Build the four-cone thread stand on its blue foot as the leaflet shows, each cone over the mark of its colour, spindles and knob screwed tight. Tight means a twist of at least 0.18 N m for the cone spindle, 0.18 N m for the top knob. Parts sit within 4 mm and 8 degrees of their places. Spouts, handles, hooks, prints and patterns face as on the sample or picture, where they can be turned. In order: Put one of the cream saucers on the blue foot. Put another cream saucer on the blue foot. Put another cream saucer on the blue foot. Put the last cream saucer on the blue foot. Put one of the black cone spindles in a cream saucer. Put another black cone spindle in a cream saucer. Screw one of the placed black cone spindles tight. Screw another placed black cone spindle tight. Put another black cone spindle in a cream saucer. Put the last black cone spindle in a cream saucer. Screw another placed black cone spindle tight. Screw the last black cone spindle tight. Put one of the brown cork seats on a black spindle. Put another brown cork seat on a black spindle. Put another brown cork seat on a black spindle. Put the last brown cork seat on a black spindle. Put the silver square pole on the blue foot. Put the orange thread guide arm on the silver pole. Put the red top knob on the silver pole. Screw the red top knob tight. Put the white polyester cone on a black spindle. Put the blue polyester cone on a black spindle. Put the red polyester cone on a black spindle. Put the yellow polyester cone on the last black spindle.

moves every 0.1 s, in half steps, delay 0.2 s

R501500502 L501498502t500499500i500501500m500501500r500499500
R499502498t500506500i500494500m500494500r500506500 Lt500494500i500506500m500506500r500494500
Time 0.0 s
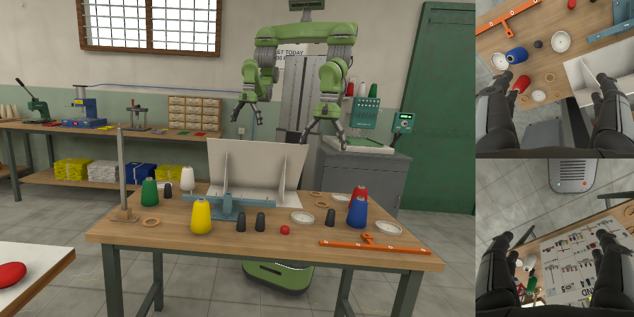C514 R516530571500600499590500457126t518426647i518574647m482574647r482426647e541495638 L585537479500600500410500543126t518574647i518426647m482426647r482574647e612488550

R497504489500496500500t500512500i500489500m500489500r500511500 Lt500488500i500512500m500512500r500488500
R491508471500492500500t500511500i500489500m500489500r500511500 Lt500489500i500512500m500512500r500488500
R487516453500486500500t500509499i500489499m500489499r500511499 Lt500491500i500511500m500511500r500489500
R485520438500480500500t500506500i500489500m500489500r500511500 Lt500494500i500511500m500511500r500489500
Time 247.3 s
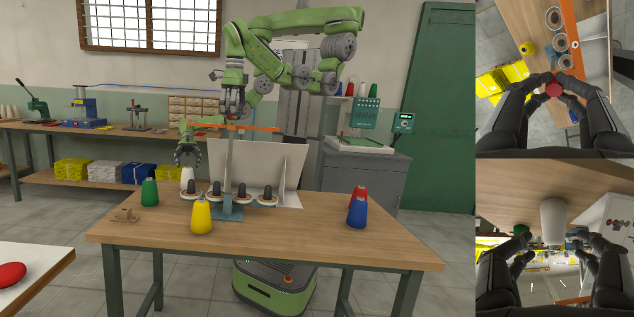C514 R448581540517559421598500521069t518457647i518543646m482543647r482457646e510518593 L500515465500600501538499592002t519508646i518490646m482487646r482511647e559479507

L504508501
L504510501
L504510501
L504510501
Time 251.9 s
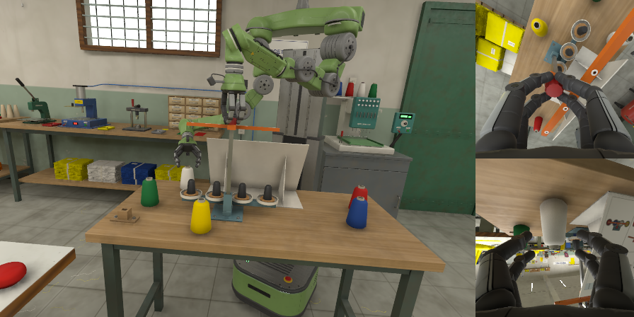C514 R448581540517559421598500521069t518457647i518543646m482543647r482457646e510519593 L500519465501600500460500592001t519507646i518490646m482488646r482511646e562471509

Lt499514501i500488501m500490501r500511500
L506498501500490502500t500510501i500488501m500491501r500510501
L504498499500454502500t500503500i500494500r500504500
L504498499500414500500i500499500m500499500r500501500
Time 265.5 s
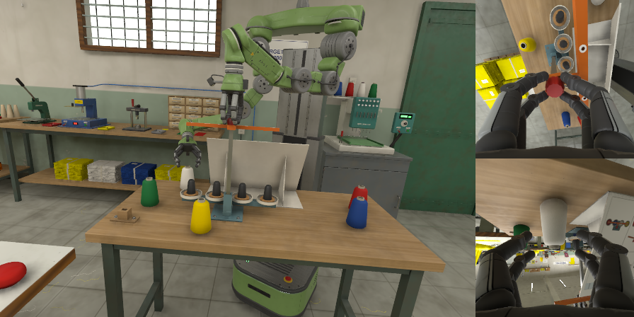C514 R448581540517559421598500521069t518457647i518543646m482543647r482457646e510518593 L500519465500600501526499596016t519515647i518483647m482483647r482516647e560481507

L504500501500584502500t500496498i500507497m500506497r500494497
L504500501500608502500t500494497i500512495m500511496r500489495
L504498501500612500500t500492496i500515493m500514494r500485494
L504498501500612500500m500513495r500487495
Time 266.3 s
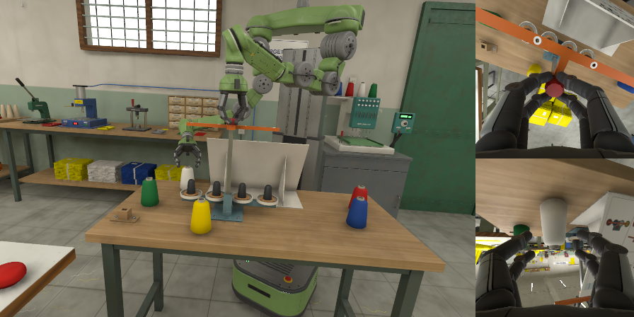C514 R448581540517559421598500521069t518457647i518543646m482543647r482457646e510518593 L500519465501600500599499510004t519509646i518489646m482489646r482511646e562473508

L502496500500612500500
L502496500500614500500e499492498
L504496501500612502500e499502498
L503496503500612500500e499504498
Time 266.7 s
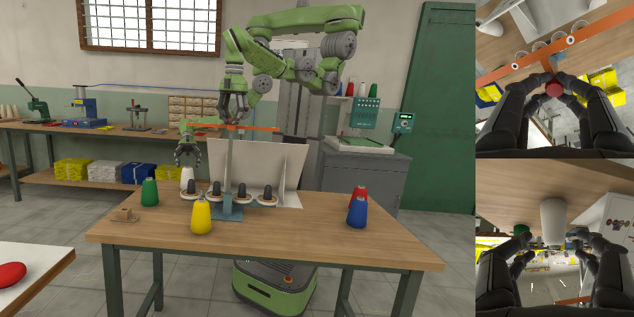C514 R448581540517559421598500521069t518457647i518543646m482543647r482457646e510518593 L500519465501600500583500444004t519509646i518489646m482489646r482511646e562471509

L504496501500612500500
L504496501500614500500e498496500
Re494494499 L504496501502612500500e499504498
L503496503502612500500
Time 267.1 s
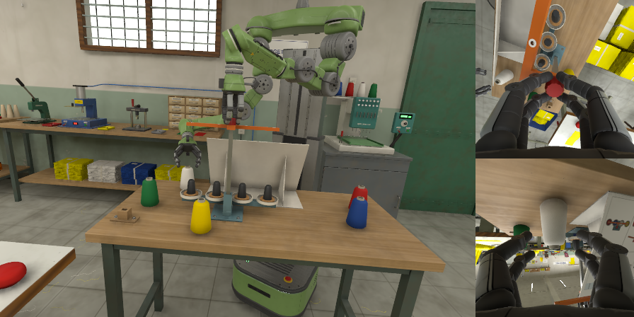C514 R448581540517559421598500521069t518457647i518543646m482543647r482457646e510519593 L500519465501600500518500402004t519509646i518489646m482489646r482511646e562471509

L504496501500612502500e500498498
L504498501500614502500e502502500
L503498503500612500500e499502498
L503496503500612500500
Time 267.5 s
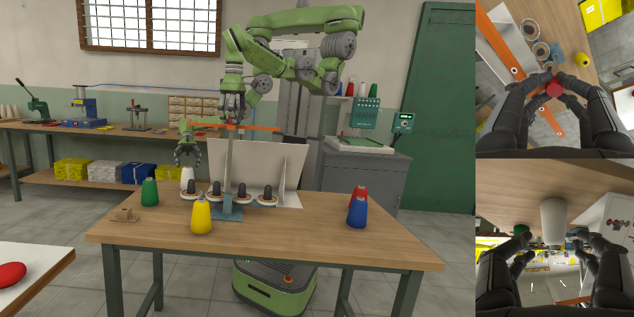C514 R447581540517559421598500521069t518457647i518543646m482543647r482457646e510519593 L500519465500600500434500425004t519509646i518489646m482489646r482511646e562471509

Re498498500 L504498501500612500500e499500498
L504498501502614500500e499504498
L504498501502614500500
Re498498500 L504498501500612500500e499500498
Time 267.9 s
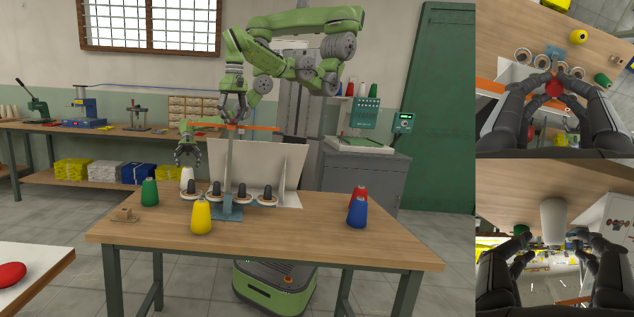C514 R447581540517559421598500521069t518457647i518543646m482543647r482457646e510519593 L500519465501600500400501495004t519509646i518489646m482489646r482511646e562471509

L504496501500612502500e500504498
L503496503501612502500e500500498
L504498501500606500500
L504498501500568500500
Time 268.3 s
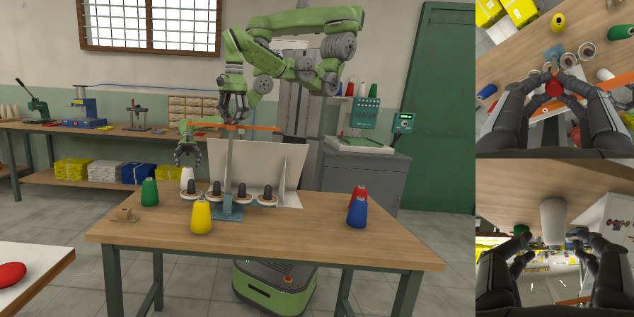C514 R447581540517559421598500521069t518457647i518543646m482543647r482457646e510518593 L500519465500600500420500560004t519509646i518489646m482489646r482511646e562471509

L504496501500528500500
Lt498493497i501513495m501510496r501488495
Li501513495m501510496r501488495
Li501513495m501510496r501488495
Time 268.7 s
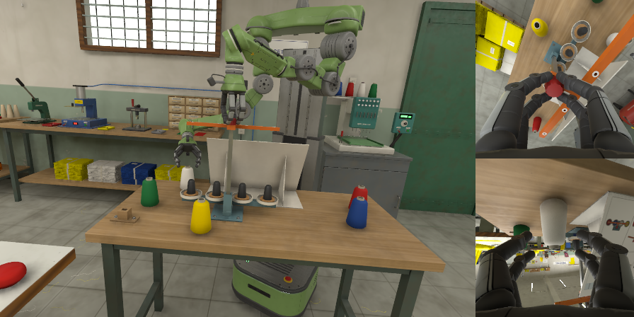C514 R448581540517559421598500521069t518457647i518543646m482543647r482457646e510518593 L500519465500600500459500591004t519509646i518489646m482489646r482511646e562469509

Li501513494m501511496r501488495
L503496503i501513494m501511495r501488495
Li501513494m501511495r501488495
Li501512494m501511495r501488495
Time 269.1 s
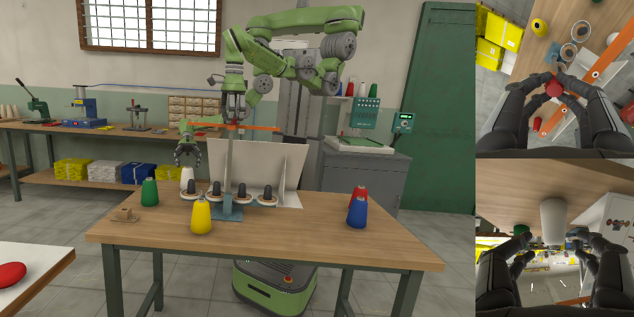C514 R447581540517559421598500521069t518457647i518543646m482543647r482457646e510518593 L500519465500600500459500591004t519509646i518489646m482488646r482511646e562469509

Li501512494m501511495r501488495
Li501512494m501511495r501488495
Li501512494m501511495r501488495
Lt500496498i501506498m501506498r501494498
Lt500501500i500500501m500500501r500499500
Li500499500m500499500r500501500
L504496501500498500500t500502500i500499500m500499500r500502500
Lt500502500i500498499m500498499r500502499
Lt500503500i500497500m500497500r500503500
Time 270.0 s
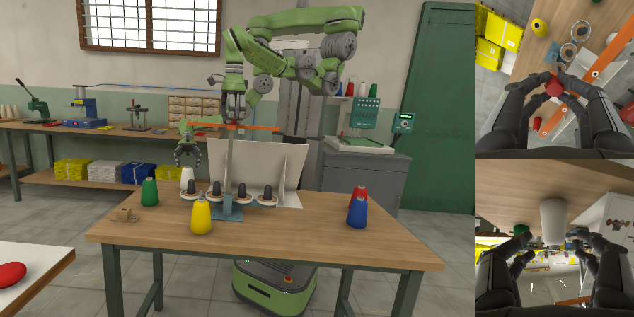C514 R448581540517559421598500521069t518457647i518543646m482543647r482457646e510518593 L500519465500600500459500591008t519511646i518487647m482487647r482512647e562469509

L504498501500476500500t499510500i500491500m500490500r500509500
L504498501500434500500t499511500i500489500m500489500r500511500
L503500503500400500500t499507500i500493500m500493500r500507500
L504500501500388500500t500502500i500498500m500499500
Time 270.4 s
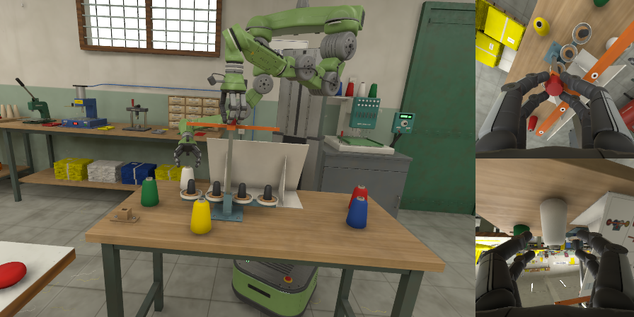C514 R448581540517559421598500521069t518457647i518543646m482543647r482457646e510518593 L500519465500600500441500581024t518520646i518480647m482479647r482520646e562470509

L504500501500388500500
L504498501500388500500r500499500
L504498501500388500500
L504498501500388500500
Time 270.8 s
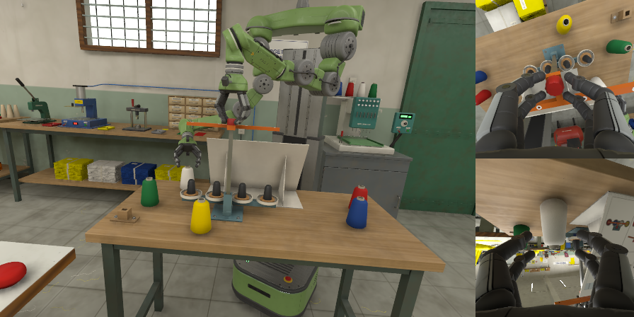C514 R448581540517559421598500521069t518457647i518543646m482543647r482457646e510518593 L500519465500600500401500514028t518522646i518478647m482478647r482523646e561475508

L502498500500388500500e495512497
L502500500500388500500e497502497
L504498501500386498500
L504498501500388498500e497504497
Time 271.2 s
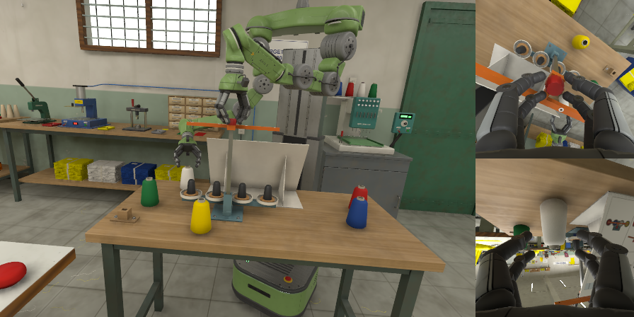C514 R448581540517559421598500521069t518457647i518543646m482543647r482457646e510518593 L500519465500600500421500439028t518522646i518478647m482478647r482522646e561478508

L504498501500388500500e496502499
L502498500500388500500e498498500
L504498501500388500500e498498500
L504498501500388500500e498500500
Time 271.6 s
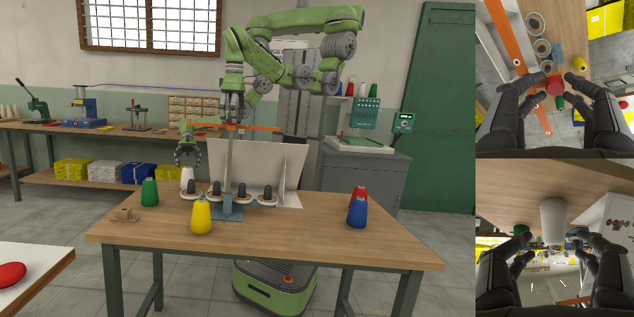C514 R448581540517559421598500521069t518457647i518543646m482543647r482457646e510518593 L500519465500600500488501401028t518522646i518478647m482478647r482522646e561478507

L504498501500388500500e498500500
L504500501500386500500e496500499
L504500501500386500500e496500499
L504498501500388500500e498500500
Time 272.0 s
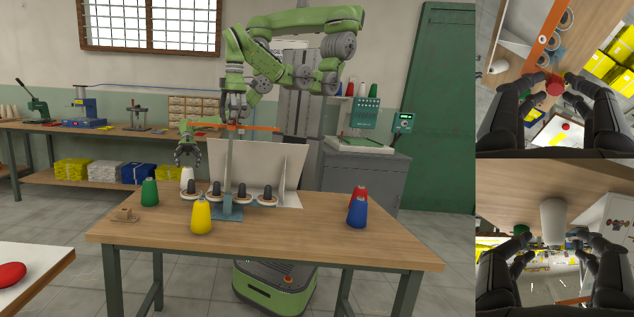C514 R448581540517559421598500521069t518457647i518543646m482543647r482457646e510518593 L500519465500600500563500422028t518522646i518478647m482478647r482522646e561478507

L504498501500388500500e498498500
L504498501500388500500e496498499
L504500501500388500500e496500499
L502498500500388500500e498500500
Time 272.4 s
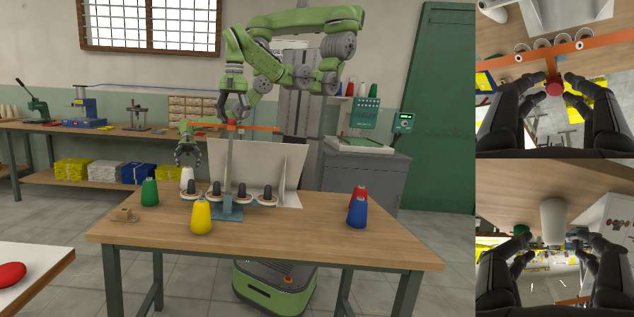C514 R448581540517559421598500521069t518457647i518543646m482543647r482457646e510518593 L500519465500600500598500481028t518522646i518478647m482478647r482522646e561478508

L502498500500388500500e498498500
L504498501500388500500e498500500
L504498501500386500500
L504498501500388500500e497512497
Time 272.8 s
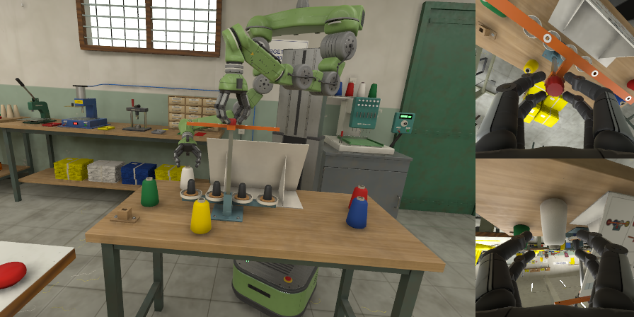C514 R448581540517559421598500521069t518457647i518543646m482543647r482457646e510518593 L500519465501600501576499565028t518522646i518478647m482478647r482522646e560478507

L504498501500412500500
L504500501500454500500
hold
hold
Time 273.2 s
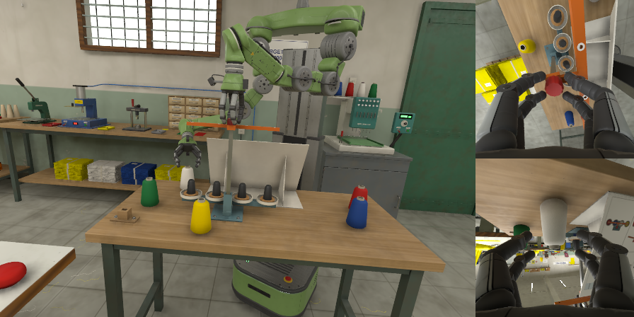C514 R447581540517559421598500521069t518457647i518543646m482543647r482457646e510518593 L500519465500600501526499597028t518522646i518478647m482478647r482522646e560480507

hold
L504498501
Lt500497500i500503500m500503500r500498500
Lt500495500i500505500m500505500r500496500
Li500505500r500496500
Lt500495500i500505500m500505500r500496500
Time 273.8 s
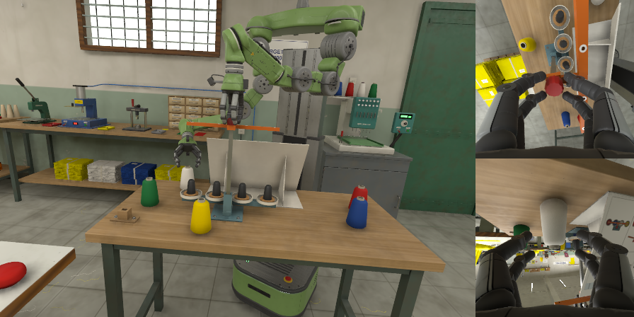C514 R448581540517559421598500521069t518457647i518543646m482543647r482457646e510518593 L500519465500600501526499597023t518519646i518480647m482480647r482520646e560480507

L504498501500502500500t500495500i500505500m500505500r500496500
Lt500495500i500505500m500505500r500496500
L504498501500508500500t500495500i500505500m500505500r500496500
L502498500500544502500t500495500i500506500m500501500r500496500
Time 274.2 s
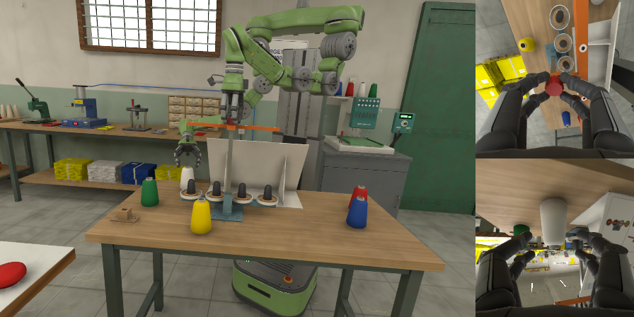C514 R448581540517559421598500521069t518457647i518543646m482543647r482457646e510518593 L500519465501600501527499596013t518514646i518485647m482485647r482516646e560480507

L502498500500582502500t500501500i500501500r500495500
L504498501500604500500t500498499i500504498m500504498r500498499
L504498501500608500500t500495497i500509495m500509496r500494497
L503498503500608500500t500491496i500514493m500514494r500490495
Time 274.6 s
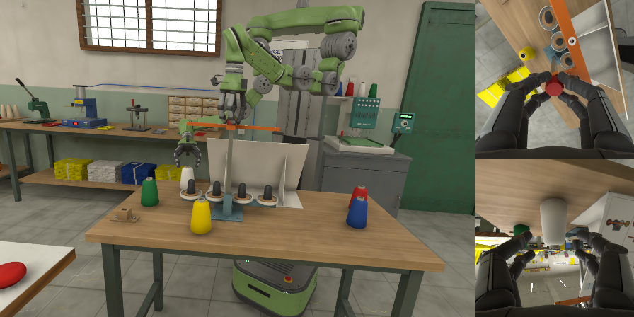C514 R448581540517559421598500521069t518457647i518543646m482543647r482457646e510518593 L500519465500600500568499573009t519512647i518487647m482487647r482513647e561478507

Re498502500 L503498503500608502500t500491496i500514494m500513495r500488495e505474503
L503498503500608502500
L504496501500608500500m500511496
L504496501500610500500
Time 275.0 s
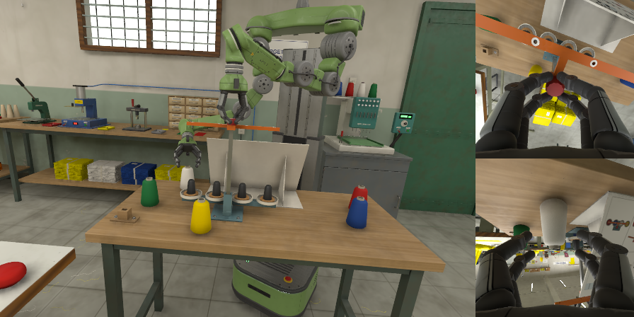C514 R447581540517559421598500521069t518457647i518543646m482543647r482457646e510518593 L500519465500600500600500505004t519510646i518490646m482490646r482512646e562474508

L504496501500608500500t499492497
L504498501500608500500e500492500
L502496500500608500500e500498498
L501496502500608500500e499502498
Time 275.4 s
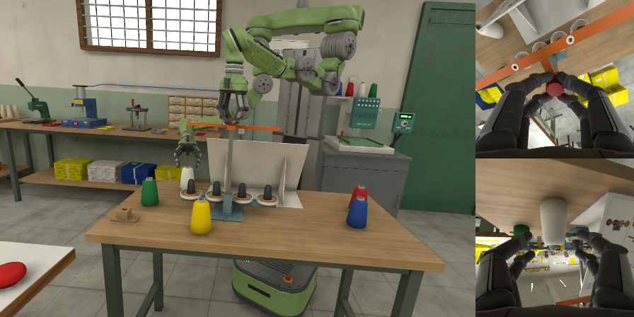C514 R447581540517559421598500521069t518457647i518543646m482543647r482457646e510518593 L500519465501600500575500434004t519510646i518490646m482490646r482512646e562470509

L503496503500608500500
Re498498500 L504498501502608500500e499500498
L504496501501610502500e500502498
L504496501500608502500
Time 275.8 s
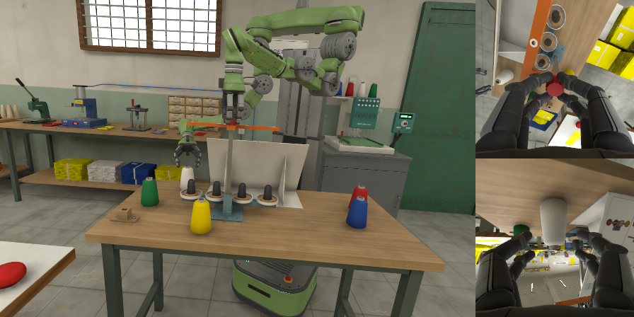C514 R447581540517559421598500521069t518457647i518543646m482543647r482457646e510519593 L500519465501600500509500400004t519510646i518490646m482490646r482512646e562470509

Re498498500 L504496501500608500500e498500500
L503496503500608500500e499504498
L503496503500610502500
Re498498500 L503496503500610502500e498500500
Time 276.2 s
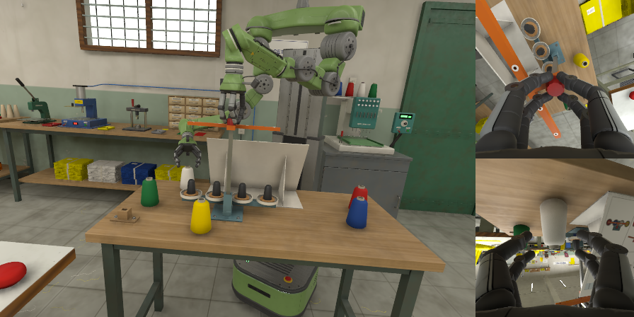C514 R447581540517559421598500521069t518457647i518543646m482543647r482457646e510518593 L500519465501600500437501422004t519510646i518489646m482491646r482512646e562471509

L503496503500606500500t499493497i500514495m500510495r500488495
Re498498500 L503496503500588500500e495502497
L501496502500568500500
L501496502501558502500
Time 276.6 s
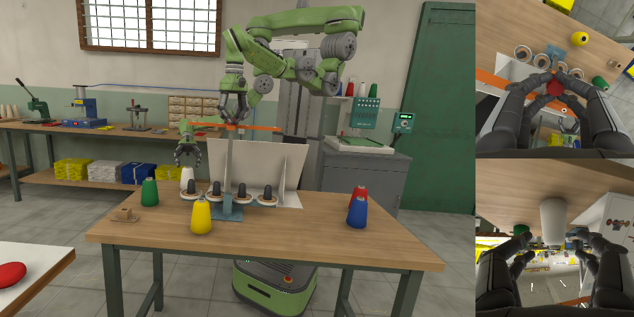C514 R448581540517559421598500521069t518457647i518543646m482543647r482457646e510518593 L500519465501600500403501476001t521506645i518489646m482495645r482511645e562470509

Re498498500 L501494502501556502500e499498498
L501494502500556500500
L500494502500552500500
L499494504500534502500
